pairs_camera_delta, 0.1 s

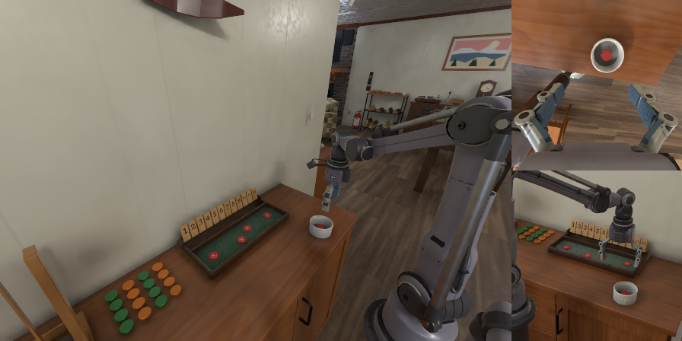R 267 115 766, 0 90 43, 56 -36 75, 106. Camera 599, 0 -90 -43

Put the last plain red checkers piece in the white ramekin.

done
